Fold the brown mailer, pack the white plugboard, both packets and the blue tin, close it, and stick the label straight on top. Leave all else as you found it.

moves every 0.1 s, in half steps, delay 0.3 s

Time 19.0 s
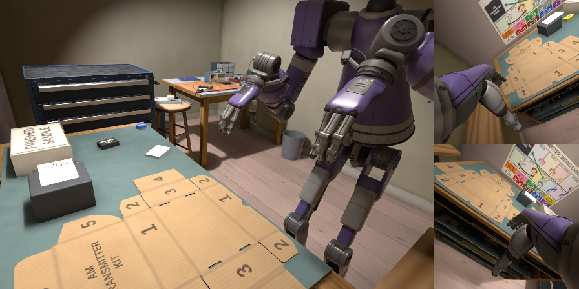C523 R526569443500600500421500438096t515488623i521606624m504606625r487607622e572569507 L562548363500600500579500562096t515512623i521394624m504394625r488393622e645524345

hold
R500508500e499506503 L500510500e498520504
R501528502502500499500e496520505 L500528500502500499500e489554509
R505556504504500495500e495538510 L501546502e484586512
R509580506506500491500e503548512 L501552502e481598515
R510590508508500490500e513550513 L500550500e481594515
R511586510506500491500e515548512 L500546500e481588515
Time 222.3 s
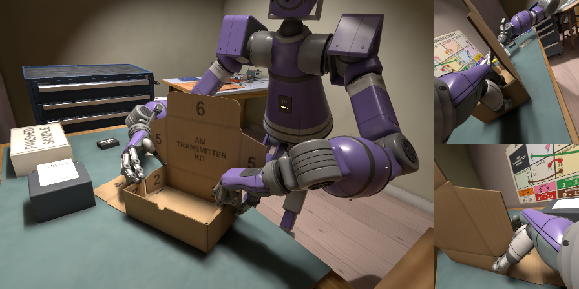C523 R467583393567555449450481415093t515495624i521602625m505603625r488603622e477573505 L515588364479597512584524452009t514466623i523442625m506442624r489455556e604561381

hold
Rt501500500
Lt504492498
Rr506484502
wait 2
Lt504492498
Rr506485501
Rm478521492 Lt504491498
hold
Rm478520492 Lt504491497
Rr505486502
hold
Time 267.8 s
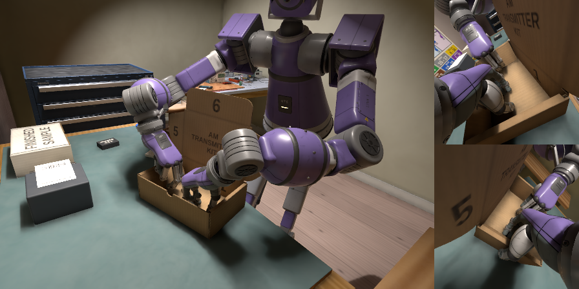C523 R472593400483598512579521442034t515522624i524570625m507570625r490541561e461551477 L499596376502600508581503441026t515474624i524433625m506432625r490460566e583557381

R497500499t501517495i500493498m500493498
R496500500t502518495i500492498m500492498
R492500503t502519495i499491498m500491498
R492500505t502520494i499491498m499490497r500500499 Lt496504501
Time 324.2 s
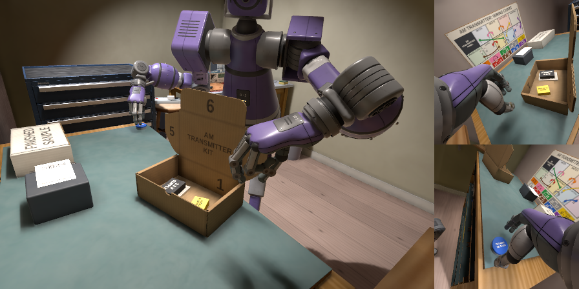C523 R424591513500600493506493400074t515502624i524592626m507591626r490540566e485558566 L522557349480597514597518514025t515473624i524433625m506432625r490460566e589541402

R500512500t500504500m500495500
Rt500504500i500498500m500495500
Rt499504500i500497500m500495500
Rt499504500m500495500
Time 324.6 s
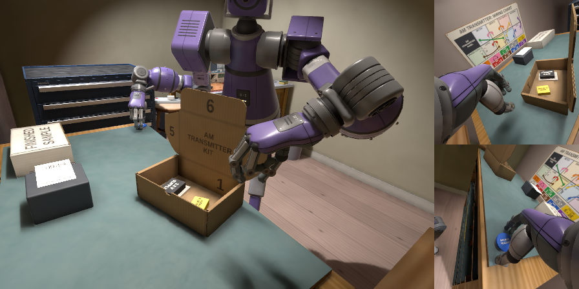C523 R424596514501600493506493400064t516508624i524589626m507585626r490540566e486559565 L522557349480597514597518514025t515473624i524433625m506432625r490460566e589541402

Rt499504500i500497500m500495500
Rt500504500i500497500m500494500
Rt500504500i500497500m500494500
Rt500504500i500497500m500494500
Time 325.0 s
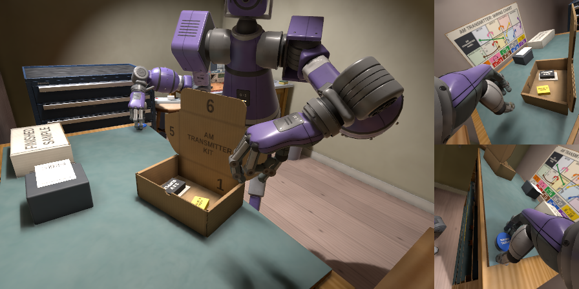C523 R424596513501600493506493400056t515511624i524586626m507579626r490540566e486559565 L522557349480597514597518514025t515473624i524433625m506432625r490460566e589541402

Rt500504500i500496500m500494500
Rt500504500i500496500m500494500
Rt500499500i500496500m500499500
Ri500495500
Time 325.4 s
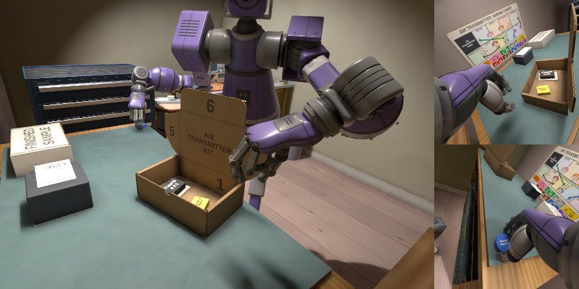C523 R424596513501600493506493400048t515514625i524582626m507572626r490540566e486559565 L522557349480597514597518514025t515473624i524433625m506432625r490460566e589541402

Ri500494500
Ri500494500
Rt500501500i500493500
R501498502i500493500
R500488500i500493500
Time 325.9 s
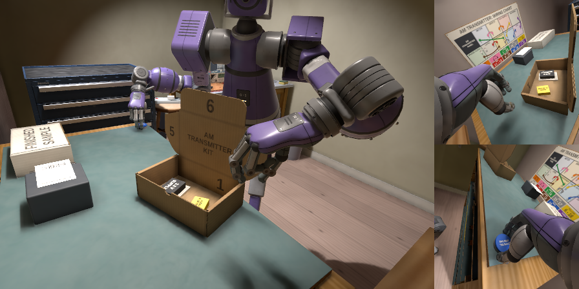C523 R424596513501600493506493400045t515513625i524575626m507571626r490540566e486559565 L522557349480597514597518514025t515473624i524433625m506432625r490460566e589541402

R500472500t500506500i499497499m500496499e497498502
R500452500t501513498i499496498m500494498r500500497
R500444500t502517498i499495498m499493498
R500460500i499494498r500500497
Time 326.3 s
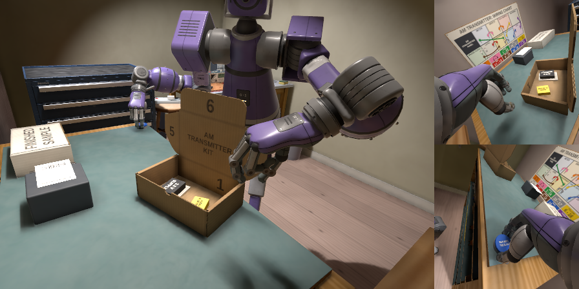C523 R424594513501600493506493400043t515512625i524569626m507571626r490540566e486559565 L522557349480597514597518514025t515473624i524433625m506432625r490460566e589541402

Rt501514498i499493498r500500497
Rm500494498
Rr500500497
hold
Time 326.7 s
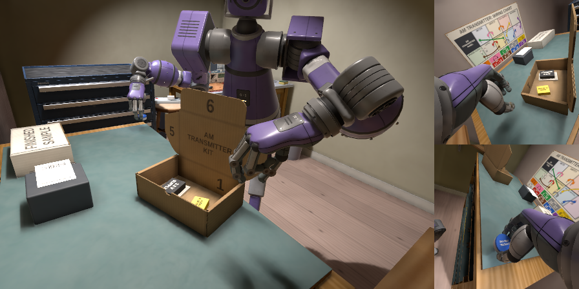C523 R424585514500600493506493400040t515515624i524571625m506569625r490540563e484556567 L522557349480597514597518514025t515473624i524433625m506432625r490460566e589541402

Rt500513498r500501497
R503494472500492500500
R509482421500476500500
R511474384500466500500r500501498
R513470368500462500500
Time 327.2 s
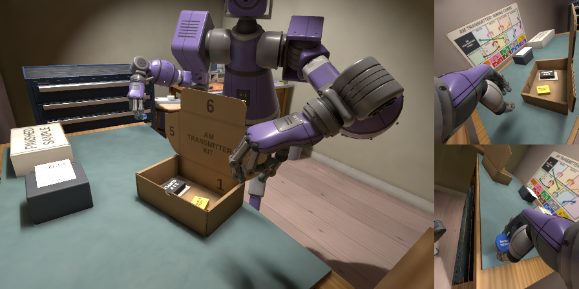C523 R424586514501600493506493400040t515515624i524570625m506569625r490540559e484556567 L522557349480597514597518514025t515473624i524433625m506432625r490460566e589541402

R514472370498462501500
R515472372498462501500r500501499
R516470369497462499500
R516470366499462498500
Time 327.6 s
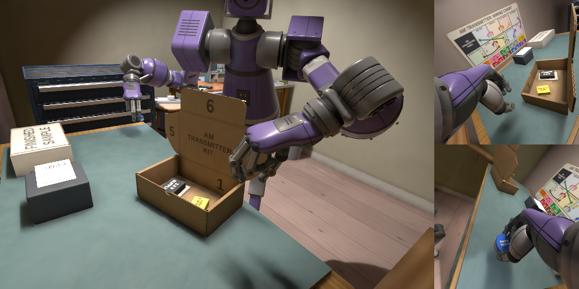C523 R426581493502600494527494404040t515515624i524570625m506569625r490542557e467557564 L522557349480597514597518514025t515473624i524433625m506432625r490460566e589541402

R520474368499462498500
R530480369498460501500
R532486387497464499500e401444402
R529490415497472499500
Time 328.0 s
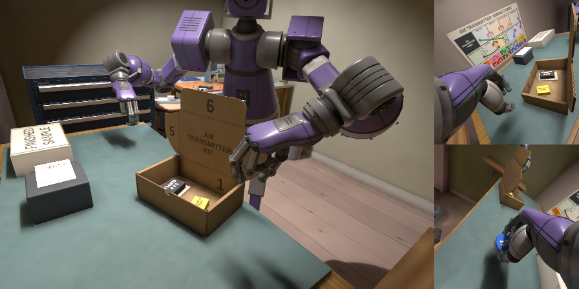C523 R430575463504600495555494416040t515515624i524570625m506569625r490543556e432552546 L522557349480597514597518514025t515473624i524433625m506432625r490460566e589541402

R524494437497478499500e448440441
R525496443497480499500e453430445
R521498444497482499500e462442441
R519498445499484498500e481494434
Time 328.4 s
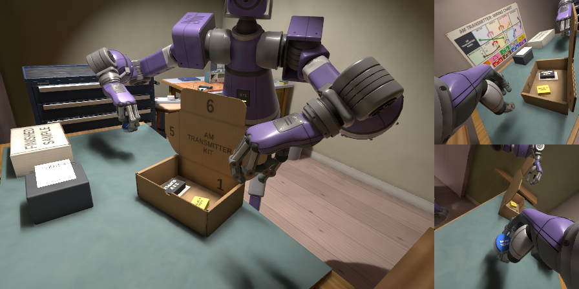C523 R435572444505600496571494430040t515515624i524570625m506569625r490543556e417543531 L522557349480597514597518514025t515473624i524433625m506432625r490460566e589541402

R520498447497484499500e501546428
R524498449497482499500e514572422
R524498449499482498500e520566420
R529498441500480500500e522552408
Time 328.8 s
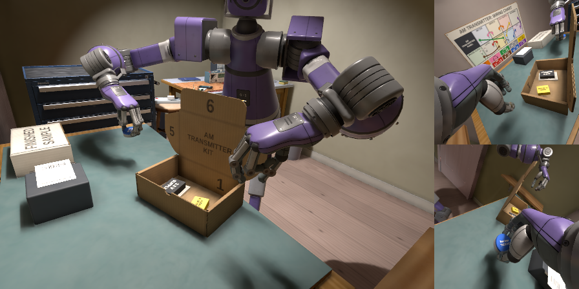C523 R440572433505600497580494440040t515515624i524570625m506569625r490543556e410533519 L522557349480597514597518514025t515473624i524433625m506432625r490460566e589541402

R544498420498474501500
R562500401498468501500
R576500397500470500500
R587502402500474500500
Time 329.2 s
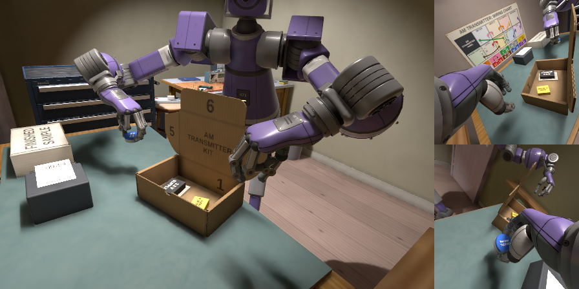C523 R446571420506600497588493454040t515515624i524570625m506569625r490543556e415548495 L522557349480597514597518514025t515473624i524433625m506432625r490460566e589541402

R599504413498482501500
R606508420498488501500
R612510426497492499500
R608510431499492498500
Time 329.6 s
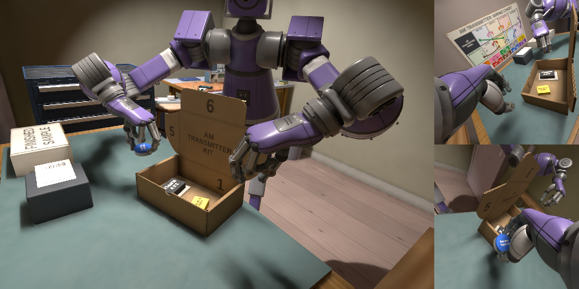C523 R462572399507600499596493473040t515515624i524570625m506569625r490543556e426552467 L522557349480597514597518514025t515473624i524433625m506432625r490460566e589541402

R603516434499494498500
R586524445497496499500
R560542464497496499500
R531556482
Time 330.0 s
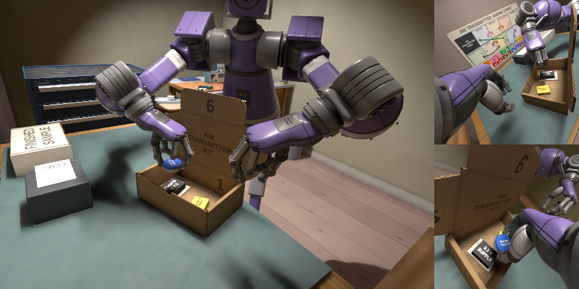C523 R485574384507600499598493480040t515515624i524570625m506569625r490543556e441551450 L522557349480597514597518514025t515473624i524433625m506432625r490460566e589541402

R513562494
R502554499
R498542501
R498532501
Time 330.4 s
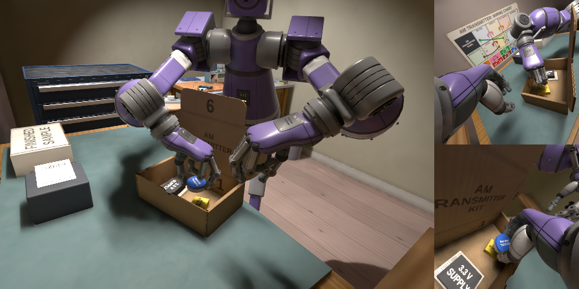C523 R496581377507600499598493482040t515515624i524570625m506569625r490543556e448552446 L522557349480597514597518514025t515473624i524433625m506432625r490460566e589541402

R500516500
hold
hold
Rt500509499i500496500m500496499
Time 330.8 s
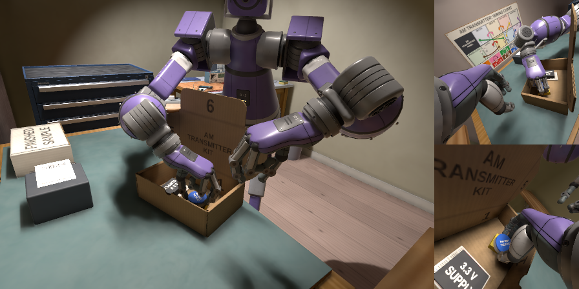C523 R496591377507600498598493482040t515515624i524570625m506569625r490543556e450556448 L522557349480597514597518514025t515473624i524433625m506432625r490460566e589541402

Rt500502500i500499500m500499500
Rt500499500i500501500m500501500
Rt500499500i500501500m500502500
Rt500498500i500502500m500502500
Rt500498500i500503500m500503500
Rt500494500i500509500m500509500r500499502
Rt500497500m500510500r500499505
Rt501500500i500506500r500499506
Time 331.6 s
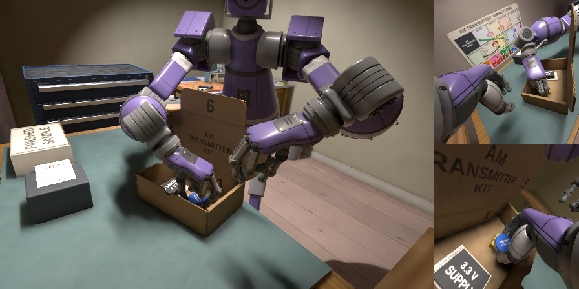C523 R496591377507600498598493482045t514512624i524573625m506572625r490543556e450556448 L522557349480597514597518514025t515473624i524433625m506432625r490460566e589541402

Rr500499505
Rt500502500i500501500r500499505
Rr500499504
R498484501t500501500
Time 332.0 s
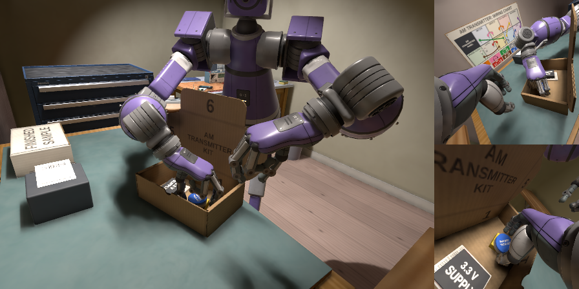C523 R496591377507600498598493482056t515510624i524581625m506581625r490541562e450556448 L522557349480597514597518514025t515473624i524433625m506432625r490460566e589541402

R494436502
R481396507502506499500r500500501
R452396521504520500500
R422418538505534497500
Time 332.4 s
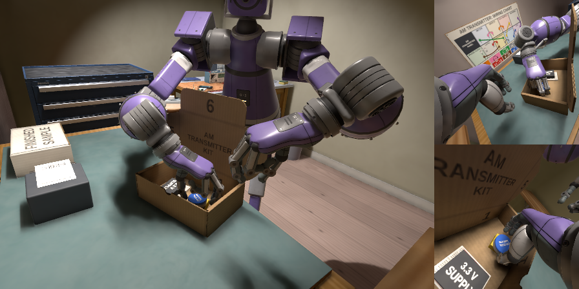C523 R496586377507600498598493482055t515511624i524581625m506582625r490540565e449555448 L522557349480597514597518514025t515473624i524433625m506432625r490460566e589541402

R398440549508544495500
R386452556509550492500e415494583
R387458553510554494500e422492586
R394462546510556494500e436490581
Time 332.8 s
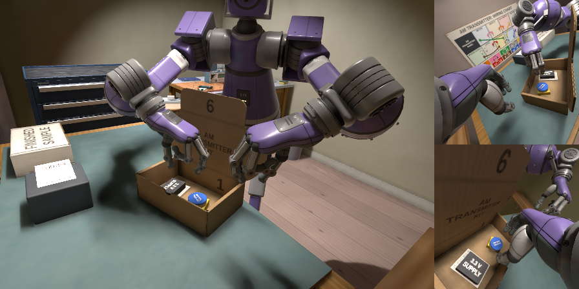C523 R482568384509600500592492461055t515511624i524581625m506582625r490540566e436551455 L522557349480597515597518514025t515473624i524433625m506432625r490460566e589541402

R407468533510560494500
R419470521509564492500
R434478509511564491500
R441480500512568490500
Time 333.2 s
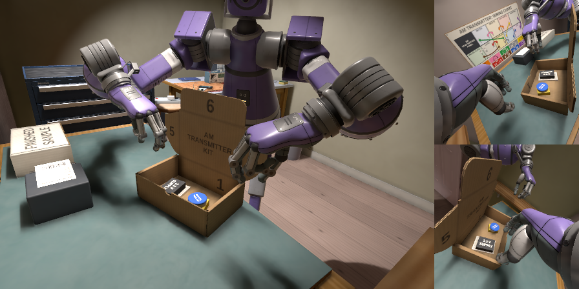C523 R460560394514599501568491427055t515511624i524581625m506582625r490540566e422549472 L522557349480597514597518514025t515473624i524433625m506432625r490460566e589541402

R445482495512570490500
R455484493510562489500
R475492495506536494500
R492498498
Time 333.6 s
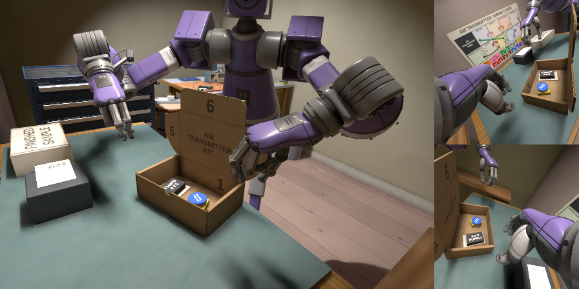C523 R447555394522598500526495403055t515511624i524581625m506582625r490540566e418547480 L522557349480597514597518514025t515473624i524433625m506432625r490460566e589541402

R500500500
hold
B500501499
B501505492
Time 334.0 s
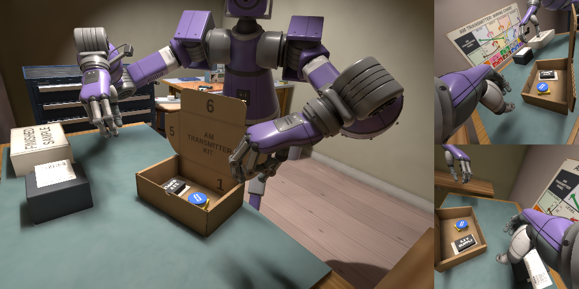C523 R444554394524597499510497401055t515511624i524581625m506582625r490540566e417547481 L522557349480597514597518514025t515473624i524433625m506432625r490460566e589541402

B502512481
B503520468
B505527458
B506531451
B506533447
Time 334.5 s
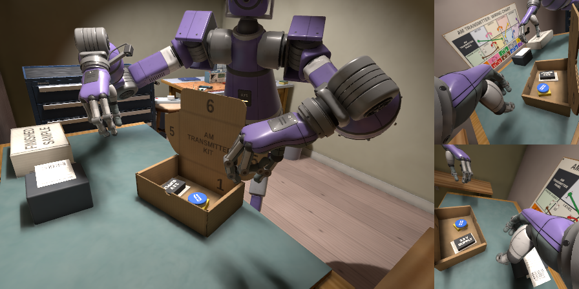C523 R442554396524597498505497400055t515511624i524581625m506582625r490540566e420547485 L518557348481597515598518510025t515473624i524433625m506432625r490460566e588541397

B506533447
B506532449
B506529454
B504523463
